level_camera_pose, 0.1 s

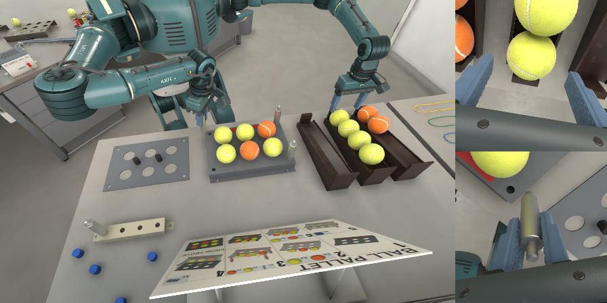R -115 499 533, -14 99 4, -38 -1 -92, 21. L 387 523 595, -1 100 0, -99 -1 -13, 79. Base. Camera 626, -4 79 62, 100 6 0
R471625383486599504462499408021 L597631399499600500401499487079 B500500500

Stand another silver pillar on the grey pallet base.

R474625388486599505461499408000
